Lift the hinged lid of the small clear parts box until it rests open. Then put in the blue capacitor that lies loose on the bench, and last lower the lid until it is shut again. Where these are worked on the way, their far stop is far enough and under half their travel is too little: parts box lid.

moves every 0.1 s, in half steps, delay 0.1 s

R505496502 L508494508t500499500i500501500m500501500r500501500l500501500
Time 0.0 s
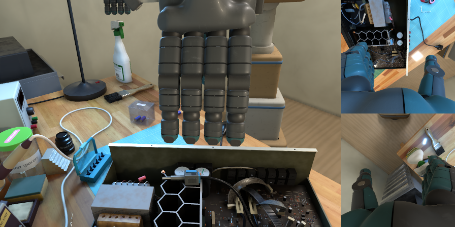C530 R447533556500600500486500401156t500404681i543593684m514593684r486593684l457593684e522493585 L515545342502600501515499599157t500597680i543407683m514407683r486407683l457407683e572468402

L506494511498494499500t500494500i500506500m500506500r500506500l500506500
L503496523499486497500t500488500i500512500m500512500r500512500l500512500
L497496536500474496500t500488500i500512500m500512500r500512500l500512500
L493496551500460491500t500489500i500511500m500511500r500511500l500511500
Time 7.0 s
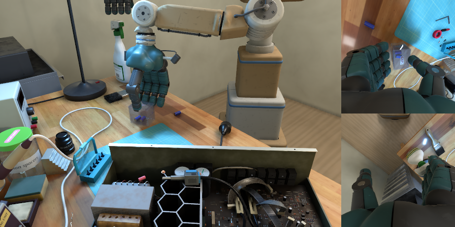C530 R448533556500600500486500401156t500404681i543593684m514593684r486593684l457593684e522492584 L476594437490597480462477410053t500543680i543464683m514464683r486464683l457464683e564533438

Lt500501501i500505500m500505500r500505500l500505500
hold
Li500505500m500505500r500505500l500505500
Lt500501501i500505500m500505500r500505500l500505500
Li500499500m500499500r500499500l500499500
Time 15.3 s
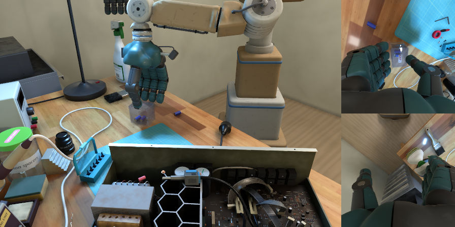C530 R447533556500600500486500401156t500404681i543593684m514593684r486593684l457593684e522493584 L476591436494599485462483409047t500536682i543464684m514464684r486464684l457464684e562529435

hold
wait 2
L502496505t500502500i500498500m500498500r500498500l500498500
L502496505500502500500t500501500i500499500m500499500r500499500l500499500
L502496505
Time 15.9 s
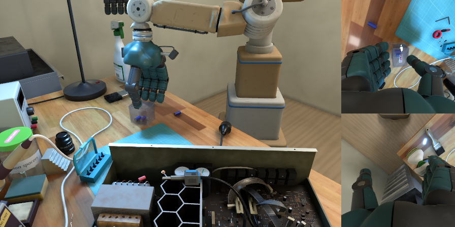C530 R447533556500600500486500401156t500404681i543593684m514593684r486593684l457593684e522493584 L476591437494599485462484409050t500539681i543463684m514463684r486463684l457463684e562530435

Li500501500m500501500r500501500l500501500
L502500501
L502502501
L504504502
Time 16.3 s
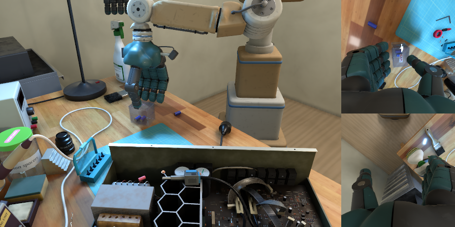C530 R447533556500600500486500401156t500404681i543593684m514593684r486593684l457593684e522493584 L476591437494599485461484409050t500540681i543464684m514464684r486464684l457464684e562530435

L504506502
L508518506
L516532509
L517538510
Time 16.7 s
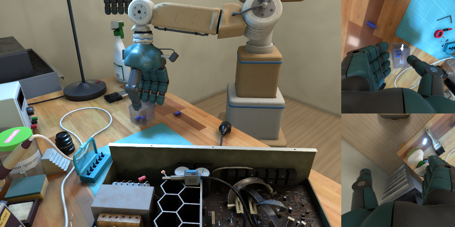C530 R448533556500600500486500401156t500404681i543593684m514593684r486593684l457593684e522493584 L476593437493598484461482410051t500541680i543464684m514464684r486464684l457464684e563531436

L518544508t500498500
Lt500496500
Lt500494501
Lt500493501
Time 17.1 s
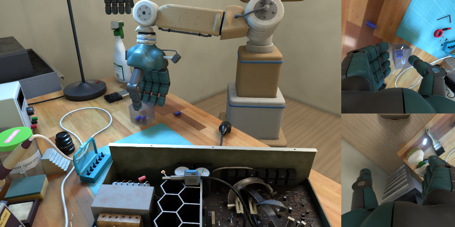C530 R448533556500600500486500401156t500404681i543593684m514593684r486593684l457593684e522492584 L476594438490597480461477411055t500544679i543464684m514464684r486464684l457464684e565533439

L515538505t500492502
Lt500491502
hold
Lt500495501i500503500m500503500r500503500l500503500
Lt500492501i500505500m500505500r500505500l500505500
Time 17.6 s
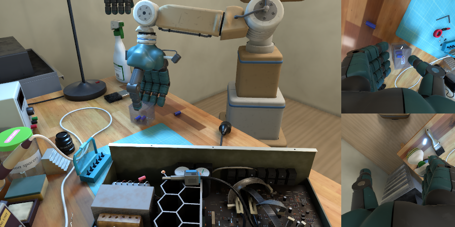C530 R448533556500600500486500401156t500404681i543593684m514593684r486593684l457593684e522492584 L476594438490597479462476411054t500543680i543464684m514464684r486464684l457464684e565534439

Lt500488501i500505500m500505500r500505500l500505500
Lt500489501i500505500m500505500r500505500l500505500
Li500505500m500505500r500505500l500505500
Lt500489501i500504500m500504500r500504500l500504500
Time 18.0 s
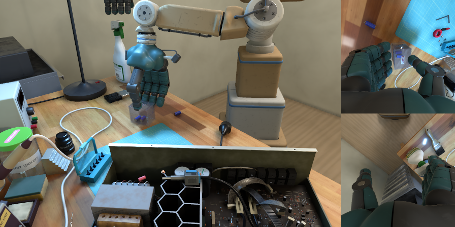C530 R448533556500600500486500401156t500404681i543593684m514593684r486593684l457593684e522492584 L476594438490597479462476411047t500542680i543470684m514470684r486470684l457470684e565534439

Lt500489500i500503500m500503500r500503500l500503500
L517540505
Lt500488500
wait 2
Lt500499500i500501500m500501500r500501500l500501500
Lt500490499i500504499m500504499r500504499l500504499
Lt500481496i500508498m500508498r500508498l500508498
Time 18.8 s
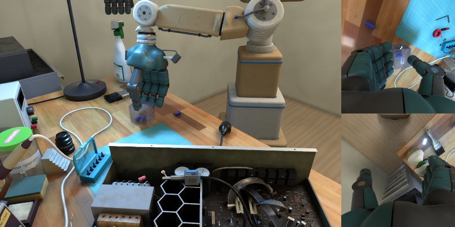C530 R448533556500600500486500401156t500404681i543593684m514593684r486593684l457593684e522492584 L476594438490597479462476411043t500542679i543474683m514474683r486474683l457474683e565533439

Lt500472493i500511497m500511497r500511497l500511497
Lr500509497
Lt500473494
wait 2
L518540508
L518544508517498490500
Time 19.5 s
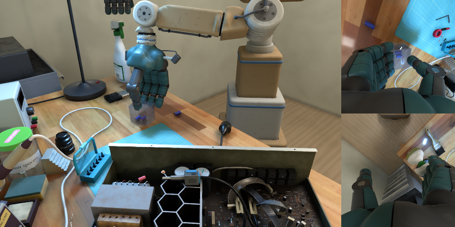C530 R448533556500600500486500401156t500404681i543593684m514593684r486593684l457593684e522492584 L476594438490597479461476411037t500540678i543477683m514477683r486477683l457477683e565534439

L518540508529500484500
L517534505543500477500
L517532505551498474500
L518530508553498475500
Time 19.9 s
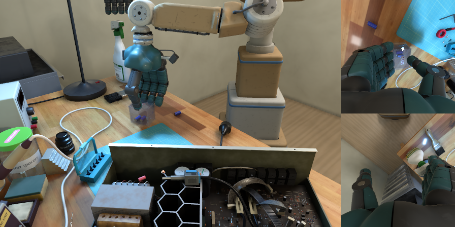C530 R448533556500600500486500401156t500404681i543593684m514593684r486593684l457593684e522492584 L476593437495599491460489409037t500539677i543477683m514477683r486477683l457477683e562530436

L519534511539498480500
hold
Lt500480496i500507498m500507498r500507498l500507498
Lt500481497
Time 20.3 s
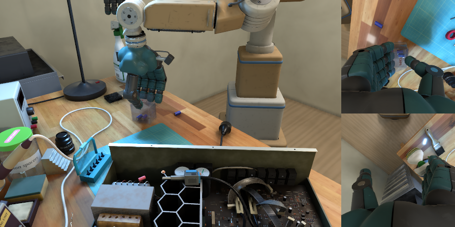C530 R448533556500600500486500401156t500404681i543593684m514593684r486593684l457593684e522492584 L476592437502600507460507409028t500532675i543478682m514478682r486478682l457478682e558524431

hold
Lt500483497
L515536505510498493500i500508497m500508497r500508497l500508497
L516518507511498494500t500488500i500505498m500505498r500505498l500505498
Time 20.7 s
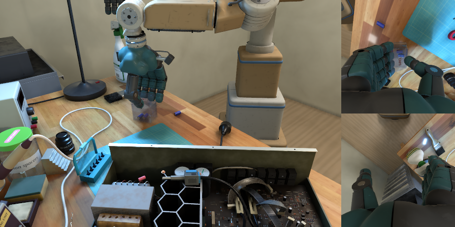C530 R448533556500600500486500401156t500404681i543593684m514593684r486593684l457593684e522492584 L476592438503600508460509409028t500531675i543478683m514478683r486478683l457478683e557524431

L513500510514498493500t500497504i500498500m500498500r500498500l500497500
L509492504517498490500t500502505i500493501m500493501r500493501l500493501
L504490495520500489500t500506505i500495501m500499501r500499501l500499501
L500492491517500492500t500506502i500501500
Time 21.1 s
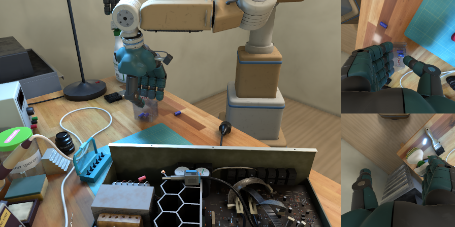C530 R447533556500600500486500401156t500404681i543593684m514593684r486593684l457593684e522493584 L476591438507598516461518410030t500529678i543474683m514474683r486474683l457474683e556522430

L498494490513500495500t500501501m500504500r500504500l500504500
L499494493510500498500t500498499i500502499m500502499r500502499l500502499
L501496494508500497500t500496499i500503499m500503499r500503499l500503499
L500496496508500497500t500497501i500501500m500501500r500501500l500501500
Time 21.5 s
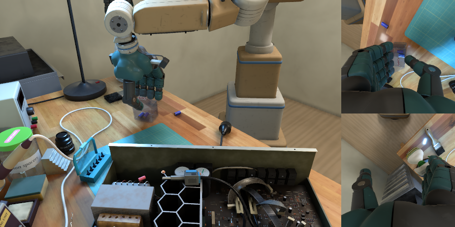C530 R447533556500600500486500401156t500404681i543593684m514593684r486593684l457593684e522493584 L476590436511596526462528412031t500532679i543476683m514476683r486476683l457476683e552519429

L500496496508500497500t500495501i500503500m500503500r500503500l500503500
L500498496508500497500t500500501i500500501m500500501r500500501l500500501
L500498496508500497500t500491497i500504499m500504499r500504499l500504499
L502498496506500496500t500480492i500509497m500509497r500509497l500509497
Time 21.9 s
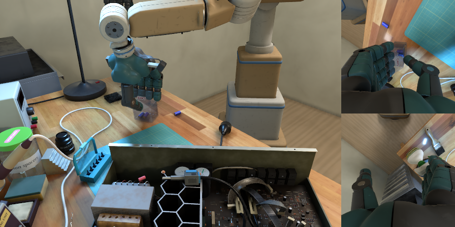C530 R447533556500600500486500401156t500404681i543593684m514593684r486593684l457593684e522493584 L475590434514594532463535414026t500529680i543478683m514478683r486478683l457478683e548517430

L500496496506500496500t500475490i500512496m500512496r500512496l500512496
L502498496505500498500
L502498496504498500500t500486495i500507498m500507498r500507498l500507498
L502498496503498499500i500506499m500506499r500506499l500506499
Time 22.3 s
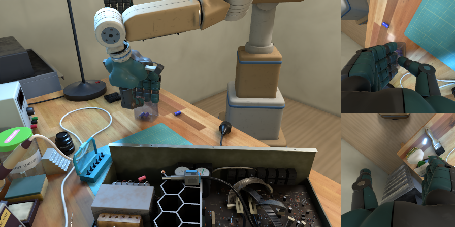C530 R447533556500600500486500401156t500404681i543593684m514593684r486593684l457593684e522493584 L474591433516591537464540416000t500511673i543488680m514487680r486488680l457488680e544515431

L502498496503500499500t500492498i500506499m500507499r500507499l500506499
Li500506499l500506499
Lt500491497i500507498m500507498r500507498l500507498
Lt500490496m500508498r500507498l500507498
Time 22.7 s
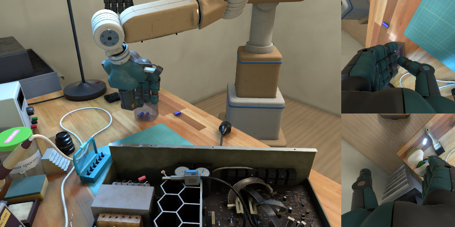C530 R448533556500600500486500401156t500404681i543593684m514593684r486593684l457593684e522493584 L474591432517591539464543417000t500511674i543489681m514489681r486489681l457489681e541514432

Lt500489496i500507498r500508498
Li500507498l500507498
hold
Lt500488495i500508497m500508497r500508497l500508497
hold
hold
L505496504500500500500
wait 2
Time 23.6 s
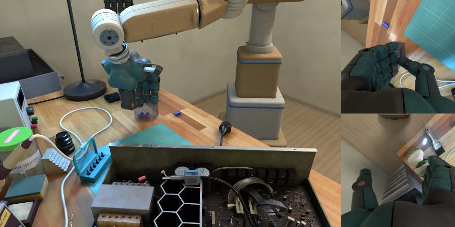C530 R447533556500600500486500401156t500404681i543593684m514593684r486593684l457593684e522493584 L474590432517590539464543417000t500511675i543490682m514490682r486490682l457490682e541514432

L505496502
L505494504
hold
hold
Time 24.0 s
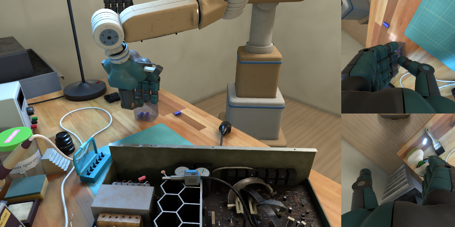C530 R447533556500600500486500401156t500404681i543593684m514593684r486593684l457593684e522493584 L474590432517590539464543417000t500511675i543490682m514490682r486490682l457490682e542514432

hold
Lt500491497i500506498m500506498r500506498l500506498
Lt500497499i500502499m500502499r500502499l500502499
Lt500501500i500499500m500499500r500499500l500499500
Lt500501500i500498500m500498500r500498500l500498500
Lt500502500i500498500m500498500r500498500l500498500
Lt500503500i500498500m500498500r500498500l500498500
Lt500509501i500492500m500491500r500491500l500492500
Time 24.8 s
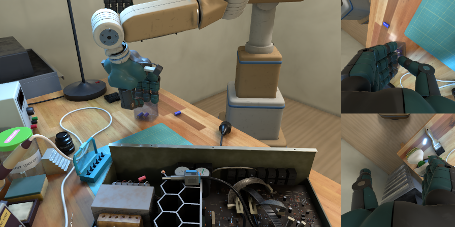C530 R447533556500600500486500401156t500404681i543593684m514593684r486593684l457593684e522493584 L474590432517590539464543417000t500513675i543487682m514487682r486487682l457487682e542514432

Lt500515503i500491500m500489500r500490500l500491500
Lt500512504i500491501m500491501r500491501l500491501
hold
L504492502497500501500t500507503i500494501m500494501r500494501l500494501
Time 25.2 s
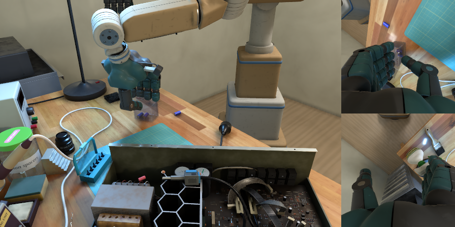C530 R447533556500600500486500401156t500404681i543593684m514593684r486593684l457593684e522493584 L474590432517590539464543417021t500524678i543478683m514478683r486478683l457478683e542514432

L503478499484500506500t500509502i500491501m500491501r500491501l500491501
L503464497470500513500t500508501
L507452503464502517500i500495500m500495500r500495500l500495500
L511444509461502518500
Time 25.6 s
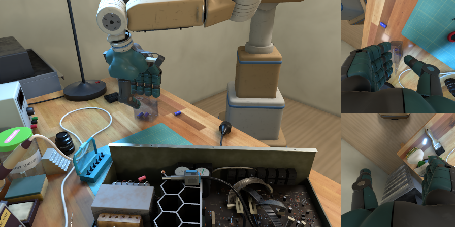C530 R447533556500600500486500401156t500404681i543593684m514593684r486593684l457593684e522493584 L474586432511596524462526412036t500531680i543470684m514470684r486470684l457470684e548515428

L512444512459504519500
L518456514471530516500
L524474519490564507500t500501500
L531490518500582500500
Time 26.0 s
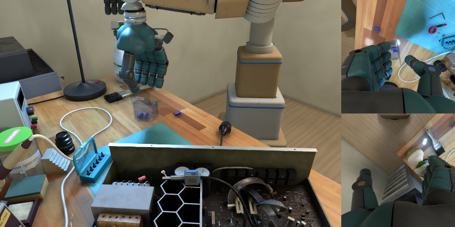C530 R448533556500600500486500401156t500404681i543593684m514593684r486593684l457593684e522493584 L477576434499600499445498416039t500534680i543469684m514469684r486469684l457469684e559516423

L535496515500584500500
L536498514499584502500
L534500513500584500500
L534504513500584500500
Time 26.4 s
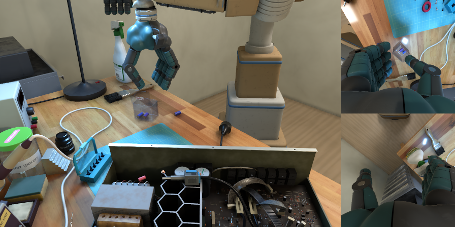C530 R448533556500600500486500401156t500404681i543593684m514593684r486593684l457593684e522493584 L484576437498600499406498467040t500534680i543469684m514469684r486469684l457469684e565515420

L532506512500584500500
L531506509499584502500
L532506507499584502500
L531506505500584500500
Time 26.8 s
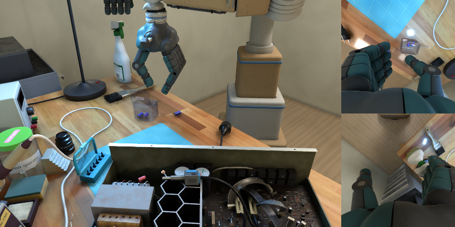C530 R447533556500600500486500401156t500404681i543593684m514593684r486593684l457593684e522493584 L490578439498600500405498532040t500534680i543469684m514469684r486469684l457469684e571515418

L530508507502584501500
L531510505502584501500
L529510504501584503500
L528512501500584500500
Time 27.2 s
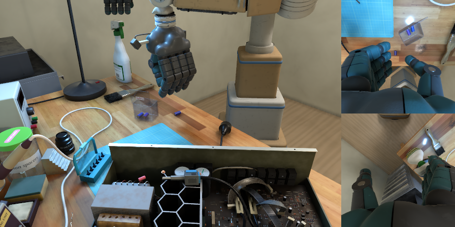C530 R448533556500600500486500401156t500404681i543593684m514593684r486593684l457593684e522493584 L496581440498600503444497583040t500534680i543469684m514469684r486469684l457469684e577513416

L528514501500584500500
L526514501502584501500
L527514499502586501500
L527516499500584500500
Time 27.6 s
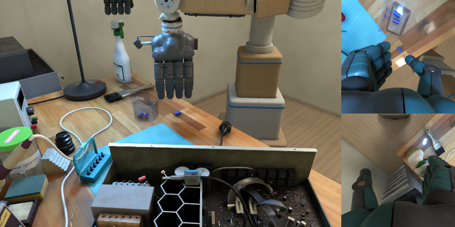C530 R447533556500600500486500401156t500404681i543593684m514593684r486593684l457593684e522493584 L502584440500600504507496600040t500534680i543469684m514469684r486469684l457469684e582513416

L526520496500584500500
L522520494500576500500
L518518493500566500500
L514514493500550500500
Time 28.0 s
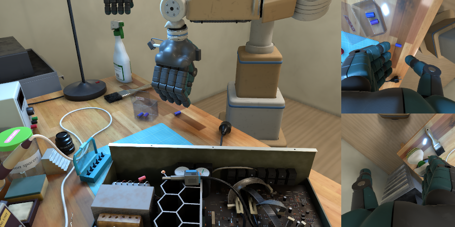C530 R448533556500600500486500401156t500404681i543593684m514593684r486593684l457593684e522493584 L507589439503600504563495578040t500534680i543469684m514469684r486469684l457469684e585515417

L511508496500534500500
L507502499500518500500
hold
hold
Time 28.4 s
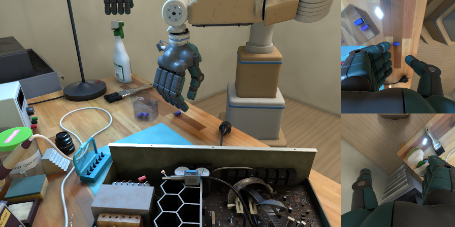C530 R448533556500600500486500401156t500404681i543593684m514593684r486593684l457593684e522493584 L508592438504600504579494562040t500534680i543469684m514469684r486469684l457469684e586516417

hold
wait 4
L503500503
L511512509499502502500
L520526515499504502500
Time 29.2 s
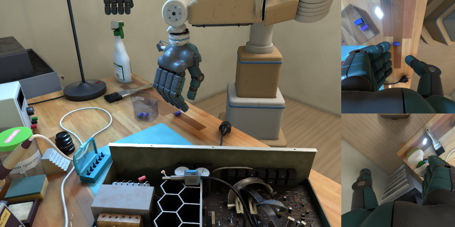C530 R448533556500600500486500401156t500404681i543593684m514593684r486593684l457593684e522493584 L508592438504600504578495562040t500534680i543469684m514469684r486469684l457469684e586516418

L524538519498506499500
L522542520
L516536514500502500500
L507528505
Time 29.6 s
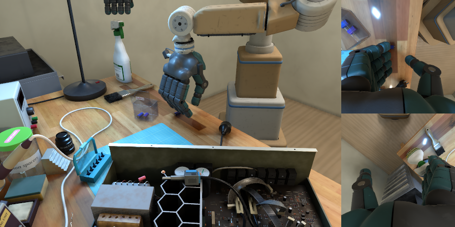C530 R448533556500600500486500401156t500404681i543593684m514593684r486593684l457593684e522493584 L512601441504600503580495559040t500534680i543469684m514469684r486469684l457469684e590524424

L502518501
L504508502
L513500506
L525500509
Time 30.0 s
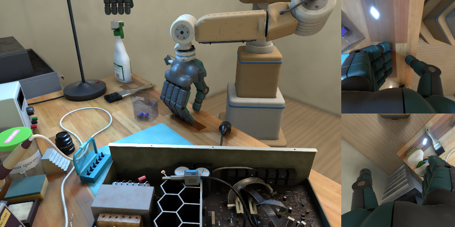C530 R448533556500600500486500401156t500404681i543593684m514593684r486593684l457593684e522493584 L513605442504600503581495559039t500534680i543469683m514469683r486469683l457469683e591527427

L537500514
L547500518
L551500518
L549500517
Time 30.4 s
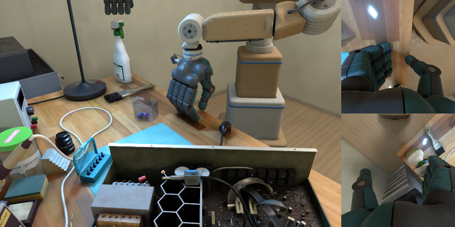C530 R448533556500600500486500401156t500404681i543593684m514593684r486593684l457593684e522493584 L519605444504600502581496559040t500534680i543469683m514469683r486469683l457469683e598527427

L545500518
L538500517
L529500513
L525500509
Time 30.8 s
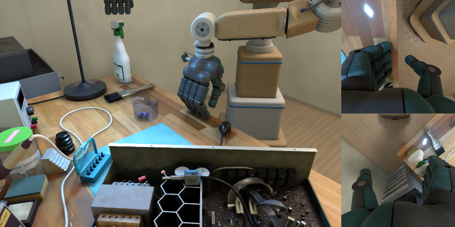C530 R448533556500600500486500401156t500404681i543593684m514593684r486593684l457593684e522493584 L528605448503600502581496559040t500534680i543469683m514469683r486469683l457469683e606526428

L515498505
L507494503
L504490502
L502486501500498500500t500498500i500502500m500502500r500502500l500502500
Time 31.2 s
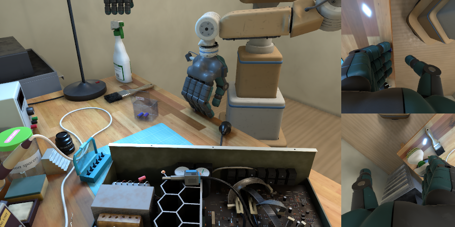C530 R448533556500600500486500401156t500404681i543593684m514593684r486593684l457593684e522493584 L531605449504600502581495559040t500534680i543469683m514469683r486469683l457469683e608525428

L497480503497494503500t500496500
L489478504492488508500t500490497i500504499m500504499r500504499l500504499
L483484503491480511500t500499500i500501500m500501500r500501500l500501500
L479492504488476512500
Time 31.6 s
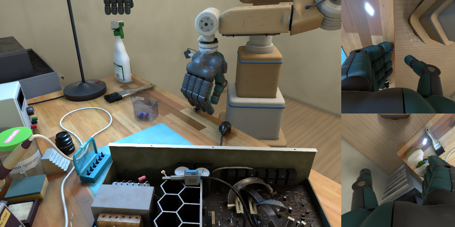C530 R448533556500600500486500401156t500404681i543593684m514593684r486593684l457593684e522493584 L530602449501600500578499563035t500531680i543471683m514471683r486471683l457471683e608524427

L479496504488476512500
L481498504488478512500
L484498502489482510500
L486498502491484509500
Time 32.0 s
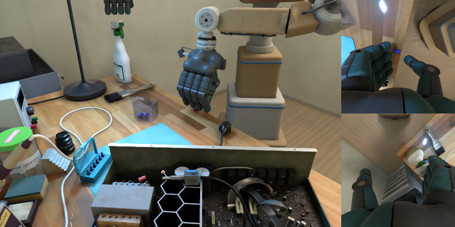C530 R448533556500600500486500401156t500404681i543593684m514593684r486593684l457593684e522493584 L525601449493599491565512575035t500531680i543471683m514471683r486471683l457471683e609530433

hold
L499496502497498503500
hold
L504496502500500500500
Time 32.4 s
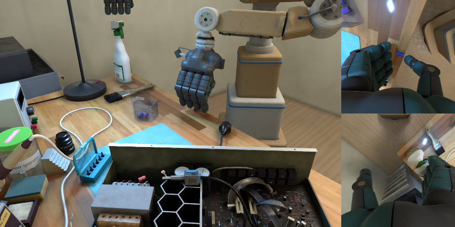C530 R448533556500600500486500401156t500404681i543593684m514593684r486593684l457593684e522493584 L522601449490598486558518579035t500532680i543471683m514471683r486471683l457471683e609533438

hold
hold
L502510501
L503522503t500498500i500501500m500501500r500501500l500501500
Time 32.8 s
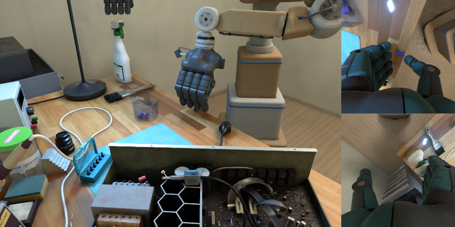C530 R448533556500600500486500401156t500404681i543593684m514593684r486593684l457593684e522493584 L522601449490598486558518579035t500532680i543471683m514471683r486471683l457471683e609533437

L503522503t500499500
L503516503t500497500
L502508501t500493498i500503499m500503499r500503499l500503499
Lt500500501i500501500m500501500r500501500l500501500
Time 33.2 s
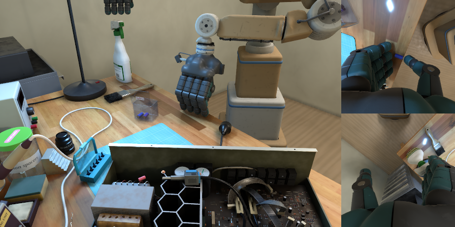C530 R448533556500600500486500401156t500404681i543593684m514593684r486593684l457593684e522493584 L522606449490598486558517579033t500531680i543472683m514472683r486472683l457472683e610536441

hold
Lt500503501
hold
L502498501
L502500501
hold
Ll500499500
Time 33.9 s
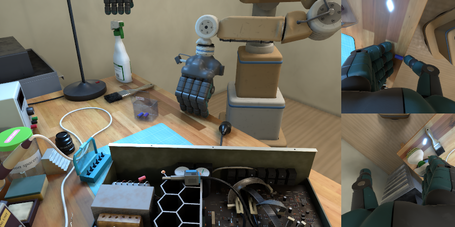C530 R448533556500600500486500401156t500404681i543593684m514593684r486593684l457593684e522493584 L522607449490598486558518579032t500530680i543473683m514473683r486473683l457473683e610536442

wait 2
Lt500495500i500504500m500504500r500504500l500504500
hold
Lt500495500i500504500m500504500r500504500l500504500
Lt500501500i500504500m500504500r500504500l500504500
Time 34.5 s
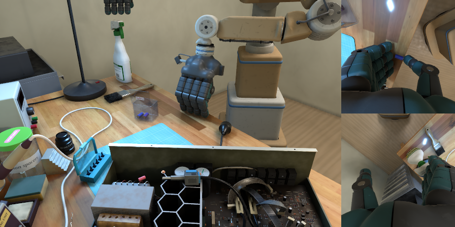C530 R448533556500600500486500401156t500404681i543593684m514593684r486593684l457593684e522493584 L522607449490598485558518579029t500529681i543474683m514474683r486474683l457474683e610536442

Li500504500m500504500r500504500l500504500
Li500505500m500505500r500505500l500505500
Li500505500m500505500r500505500l500505500
Li500505500m500505500r500505500l500505500
Li500505500m500505500r500505500l500505500
Li500505500m500505500r500505500l500505500
Li500505500m500505500r500505500l500505500
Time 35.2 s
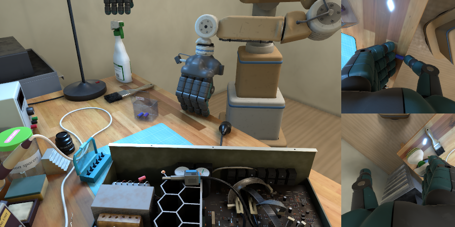C530 R448533556500600500486500401156t500404681i543593684m514593684r486593684l457593684e522493584 L522607449490598485559518579024t500530681i543481684m514481684r486481684l457481684e610536442

Li500506500m500506500r500506500l500506500
Li500506500m500506500r500506500l500506500
Li500506499m500502499r500506499l500506499
Li500507499r500507499l500507499
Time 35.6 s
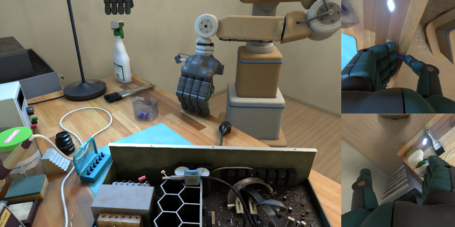C530 R448533556500600500486500401156t500404681i543593684m514593684r486593684l457593684e522493584 L522606449489598484559519579020t500531681i543485684m514485684r486485684l457485684e610536442

Lt500497499i500502499m500502499r500502499l500502499
Lt500494498i500503499m500503499r500503499l500503499
Lt500492498
Lt500493498i500503499
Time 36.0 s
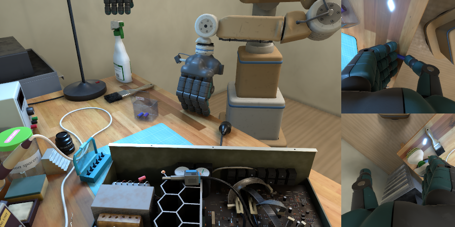C530 R448533556500600500486500401156t500404681i543593684m514593684r486593684l457593684e522493584 L522606449489598484559519579019t500531681i543487684m514487684r486487684l457487684e610536442

Lm500503499r500503499l500503499
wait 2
L507502505
L507496505
L505490502
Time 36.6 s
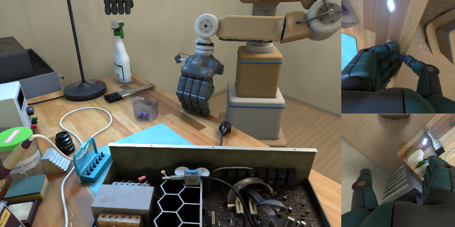C530 R448533556500600500486500401156t500404681i543593684m514593684r486593684l457593684e522493584 L522606449489598485559519579017t500529680i543487684m514487684r486487684l457487684e610536442

L501480498
L489456495502496501500
L478438490503488499500
L472450494504470500500
